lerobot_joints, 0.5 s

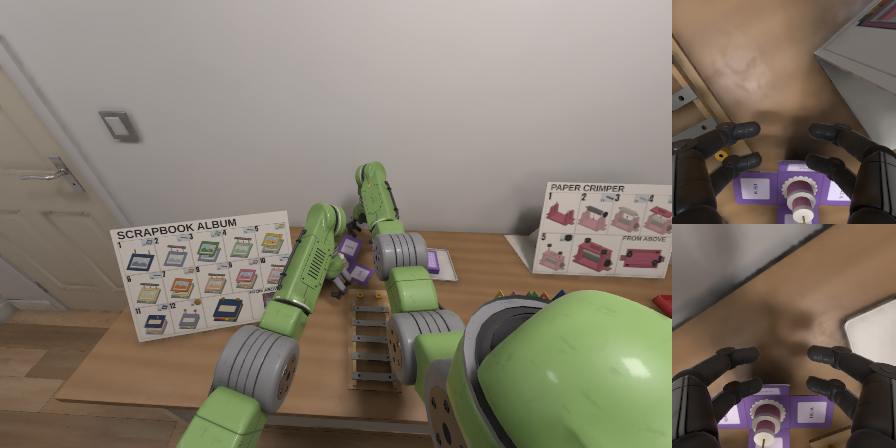R joints 23 47 38 16 136 124 -98, 636 -435 44, 1 0 -100, -85 -52 0, 46, tips 19 -31 131, 18 31 131, -18 31 131, -18 -31 131. L joints -45 44 35 26 131 132 28, 505 -220 43, 0 1 -100, 85 53 1, 46, tips 18 31 131, 18 -31 131, -18 -31 131, -18 32 131. Torso joints 586. Base. Camera 110 -42 644, 68 -36 -64, -46 -89 0
{"right_j1.pos": 23.1, "right_j2.pos": 46.5, "right_j3.pos": 38.3, "right_j4.pos": 15.7, "right_j5.pos": 136.5, "right_j6.pos": 124.3, "right_j7.pos": -97.9, "right_grip.pos": 36, "right_thumb_x.pos": 18.6, "right_thumb_y.pos": -30.8, "right_thumb_z.pos": 130.7, "right_index_x.pos": 18.4, "right_index_y.pos": 30.9, "right_index_z.pos": 130.8, "right_middle_x.pos": -18.4, "right_middle_y.pos": 31.2, "right_middle_z.pos": 131.0, "right_ring_x.pos": -18.4, "right_ring_y.pos": -31.5, "right_ring_z.pos": 131.0, "left_j1.pos": -44.8, "left_j2.pos": 44.1, "left_j3.pos": 34.5, "left_j4.pos": 26.1, "left_j5.pos": 131.1, "left_j6.pos": 132.1, "left_j7.pos": 28.0, "left_grip.pos": 37, "left_thumb_x.pos": 18.4, "left_thumb_y.pos": 31.1, "left_thumb_z.pos": 130.9, "left_index_x.pos": 18.4, "left_index_y.pos": -31.3, "left_index_z.pos": 130.9, "left_middle_x.pos": -18.4, "left_middle_y.pos": -31.2, "left_middle_z.pos": 130.8, "left_ring_x.pos": -18.4, "left_ring_y.pos": 31.5, "left_ring_z.pos": 130.6, "t1.pos": 586.2, "forward.pos": 0.0, "left.pos": 0.0, "turn_left.pos": 0.0}

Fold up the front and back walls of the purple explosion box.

{"right_j1.pos": 21.9, "right_j2.pos": 41.3, "right_j3.pos": 48.0, "right_j4.pos": 14.7, "right_j5.pos": 131.0, "right_j6.pos": 137.3, "right_j7.pos": -104.7, "right_grip.pos": 36, "right_thumb_x.pos": 18.5, "right_thumb_y.pos": -30.8, "right_thumb_z.pos": 130.7, "right_index_x.pos": 18.4, "right_index_y.pos": 31.5, "right_index_z.pos": 130.7, "right_middle_x.pos": -18.4, "right_middle_y.pos": 30.9, "right_middle_z.pos": 130.9, "right_ring_x.pos": -18.4, "right_ring_y.pos": -31.7, "right_ring_z.pos": 131.3, "left_j1.pos": -45.2, "left_j2.pos": 53.6, "left_j3.pos": 26.5, "left_j4.pos": 23.9, "left_j5.pos": 137.9, "left_j6.pos": 123.2, "left_j7.pos": 34.1, "left_grip.pos": 37, "left_thumb_x.pos": 18.4, "left_thumb_y.pos": 31.2, "left_thumb_z.pos": 130.9, "left_index_x.pos": 18.4, "left_index_y.pos": -31.3, "left_index_z.pos": 130.8, "left_middle_x.pos": -18.4, "left_middle_y.pos": -31.3, "left_middle_z.pos": 130.7, "left_ring_x.pos": -18.4, "left_ring_y.pos": 31.8, "left_ring_z.pos": 130.6, "t1.pos": 586.0, "forward.pos": 0.0, "left.pos": 0.0, "turn_left.pos": 0.0}
